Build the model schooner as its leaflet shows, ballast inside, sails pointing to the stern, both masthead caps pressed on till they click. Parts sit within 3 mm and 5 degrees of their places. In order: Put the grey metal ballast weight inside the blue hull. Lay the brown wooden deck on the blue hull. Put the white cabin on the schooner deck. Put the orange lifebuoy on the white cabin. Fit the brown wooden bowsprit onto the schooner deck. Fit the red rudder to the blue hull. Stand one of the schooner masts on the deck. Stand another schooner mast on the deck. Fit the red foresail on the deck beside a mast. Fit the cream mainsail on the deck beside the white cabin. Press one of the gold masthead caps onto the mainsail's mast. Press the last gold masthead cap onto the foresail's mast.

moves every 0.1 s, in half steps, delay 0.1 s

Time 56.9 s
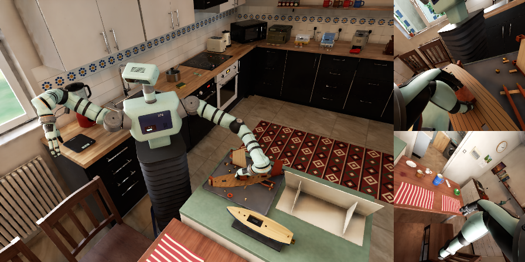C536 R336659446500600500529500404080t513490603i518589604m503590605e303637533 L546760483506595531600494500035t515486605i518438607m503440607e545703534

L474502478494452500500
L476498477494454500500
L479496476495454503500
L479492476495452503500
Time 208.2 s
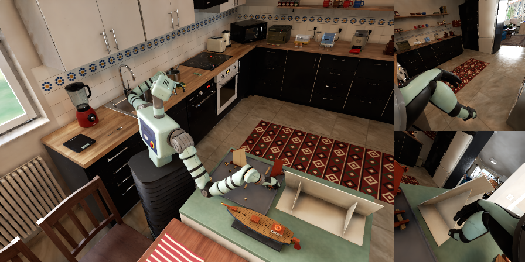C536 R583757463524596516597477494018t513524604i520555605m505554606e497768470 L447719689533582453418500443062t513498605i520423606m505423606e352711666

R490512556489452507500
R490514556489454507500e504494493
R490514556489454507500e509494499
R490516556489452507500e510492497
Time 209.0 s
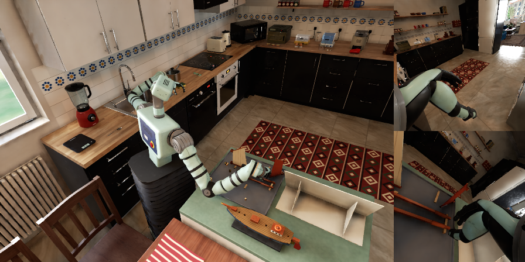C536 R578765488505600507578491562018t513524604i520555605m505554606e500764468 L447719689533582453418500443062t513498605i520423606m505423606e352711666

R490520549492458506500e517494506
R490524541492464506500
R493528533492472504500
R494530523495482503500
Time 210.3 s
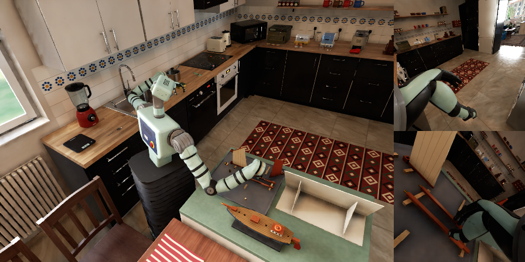C536 R576778499500600500555500584018t513524604i520555605m505554606e502766472 L447719689533582453418500443062t513498605i520423606m505423606e352711666

R501522498e496512518
R501530498e492516523
R500532500
R498526499
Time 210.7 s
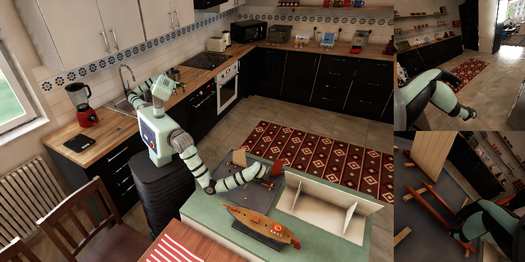C536 R577783499500600500555500584018t513524604i520555605m505554606e501768475 L447719689533582453418500443062t513498605i520423606m505423606e352711666

R499518497
R499510497
hold
hold
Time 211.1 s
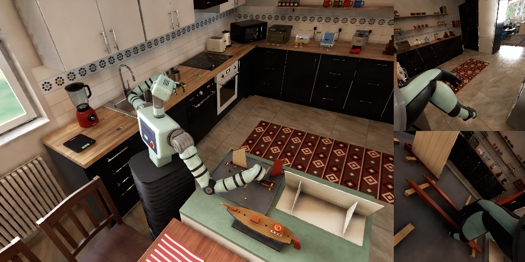C536 R577787499500600500555500584018t513524604i520555605m505554606e499770477 L447719689533582453418500443062t513498605i520423606m505423606e352711666

hold
Rt500505501i498496500m498496501
hold
Rt500506500i499496500m499496500
Rt500506499i500496500m500494499
Ri500496500
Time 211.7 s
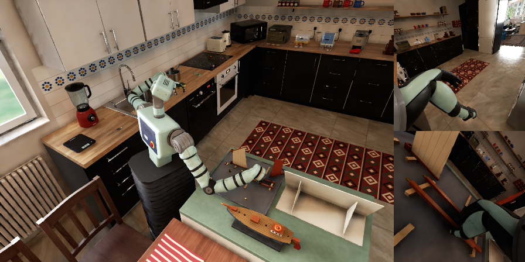C536 R577787499500600500555500584008t513529605i518551605m503550606e499770477 L447719689533582453418500443062t513498605i520423606m505423606e352711666

Rt500504500i500496500m500496499
Rt500506499i499496500m500494498
Rt500509498m500493497
Rt500511497i499496499m500492496
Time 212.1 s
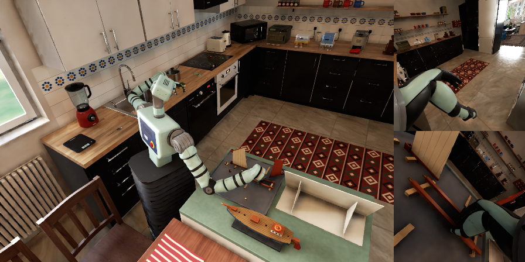C536 R577787499500600500555500584005t513530605i518548606m503547606e499770477 L447719689533582453418500443062t513498605i520423606m505423606e352711666

Ri500494498m501492496
Rt499511497i500492497
Rt499510497
hold
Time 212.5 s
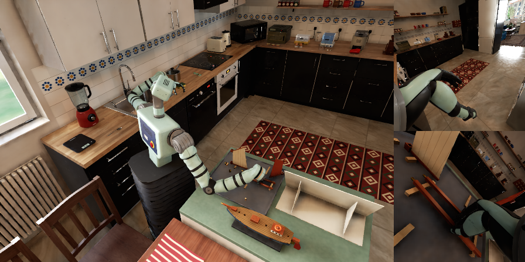C536 R577787499500600500555500584003t513530606i518547606m504546606e499770477 L447719689533582453418500443062t513498605i520423606m505423606e352711666

hold
hold
R499500497
hold
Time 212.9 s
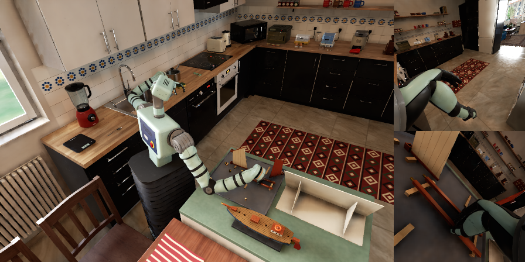C536 R577787499500600500555500584003t513530606i518546606m504545605e499770477 L447719689533582453418500443062t513498605i520423606m505423606e352711666

hold
R499494497
R499486497
R499474497
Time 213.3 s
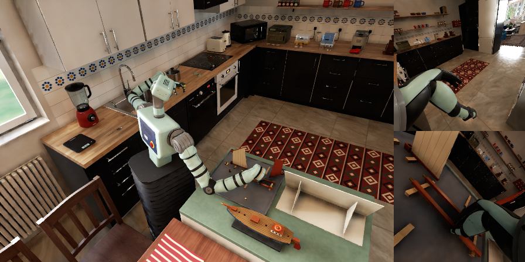C536 R577787499500600500555500584003t513530606i518546606m504545605e499770477 L447719689533582453418500443062t513498605i520423606m505423606e352711666

R499462497502500501500
R494448492504504501500e509484480
R487438483507508504500e506480470
R479430470514514509500e497472453
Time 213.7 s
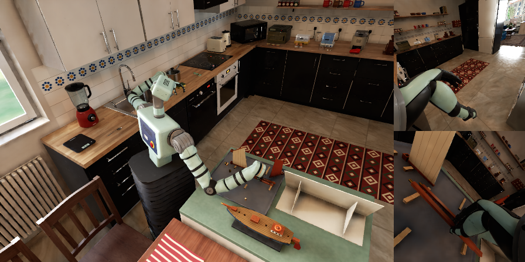C536 R576778497499600502556499583003t513530606i518546606m504545605e501767473 L447719689533582453418500443062t513498605i520423606m505423606e352711666

R472424457520522511500e488466441
R468420445523526514500e481462437
R466418438526528515500e475460437
R467420434531530515500e469462441
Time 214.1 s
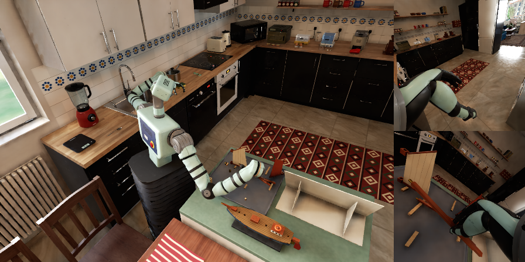C536 R569759486491598520572492569003t513530606i518546606m504545605e497758458 L447719689533582453418500443062t513498605i520423606m505423606e352711666

R471426431533530513500e467466449
R475436430536530512500e467474459
R478444427537530510500e466482469
R483450425537530508500e470486477
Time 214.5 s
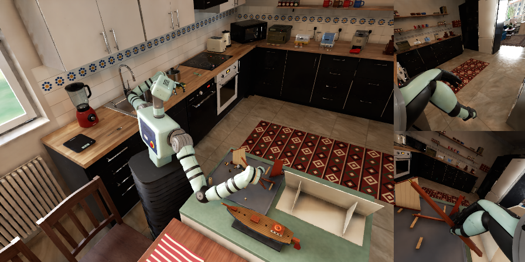C536 R563744472491588547587484547003t513530606i518546606m504545605e490752449 L447719689533582453418500443062t513498605i520423606m505423606e352711666

R487458426538528507500e474490483
R489464427538528507500e479496487
R492468425539528505500
R493472426539526503500
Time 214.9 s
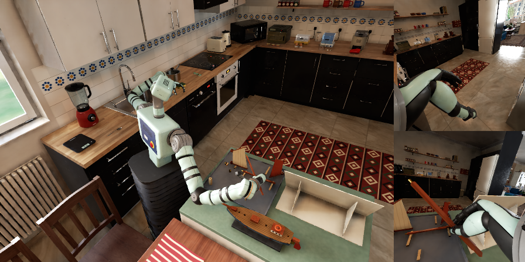C536 R561736458498572569594478525003t513530606i518546606m504545605e486750446 L446719689533582453418500443062t513498605i520423606m505423606e352711666

R495476427541526503500
R497484427539528503500
R497488427539528505500
R499494428539528505500e496506505
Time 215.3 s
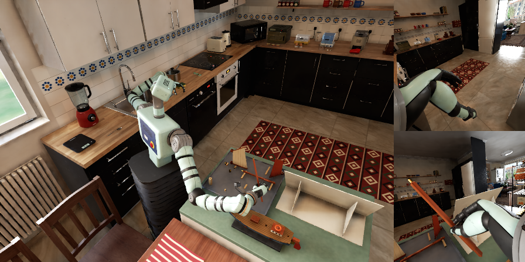C536 R561731440515545588597478495003t513530606i518546606m504545605e482749444 L447719689533582453418500443062t513498605i520423606m505423606e352711666

R503500429539530505500
R506508432537532504500
R510516434535532501500
R512526434534530501500
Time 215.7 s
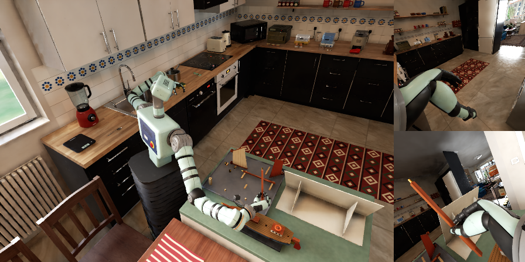C536 R563731425535519592594485468003t513530606i518546605m504545605e482751445 L446719689533582453418500443062t513498605i520423606m505423606e352711666

R510534438530530500500
R509542448523526500500
R507548460517520499500
R506546477509512499500
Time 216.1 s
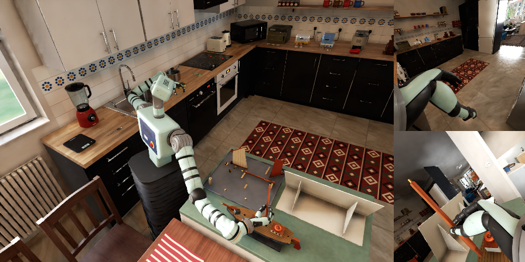C536 R565738414549503587587492451003t513530606i518546605m504545605e483753447 L447719689533582453418500443062t513498605i520423606m505423606e352711666

R504540493
R500528500500502500500
R499516502
hold
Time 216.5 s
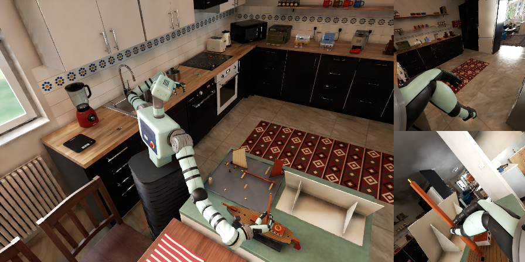C536 R566747412553500585585493447003t513530606i518546605m504545605e485754449 L447719689533582453418500443062t513498605i520423606m505423606e352711666

hold
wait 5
R500496500504498501500
R500496500506494500500
R500498500504494499500
